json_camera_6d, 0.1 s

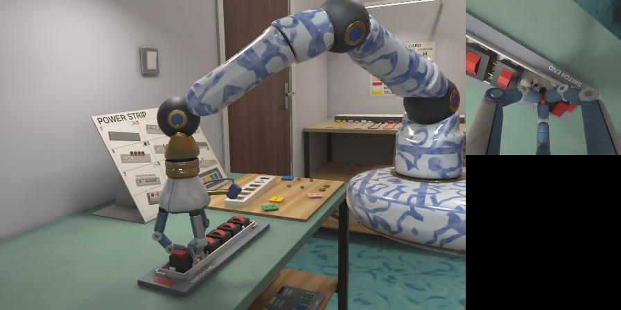R -81 182 754, 5 98 17, -48 17 -86, 8, tips 0 -13 131, 11 5 131, -9 5 131. Base. Camera 348, -4 -98 -19
{"arm": {"position": [-0.081, 0.182, 0.754], "rotation": [0.878, 0.042, -0.476, -0.476, 0.175, -0.862], "gripper": 0.008, "thumb": [0.000, -0.013, 0.131], "index": [0.011, 0.005, 0.131], "middle": [-0.009, 0.005, 0.131]}, "base": [0.000, 0.000, 0.000]}

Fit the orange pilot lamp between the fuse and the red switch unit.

{"arm": {"position": [-0.081, 0.182, 0.754], "rotation": [0.878, 0.042, -0.476, -0.476, 0.175, -0.862], "gripper": 0.012, "thumb": [0.000, -0.014, 0.130], "index": [0.013, 0.006, 0.132], "middle": [-0.012, 0.007, 0.132]}, "base": [0.000, 0.000, 0.000]}
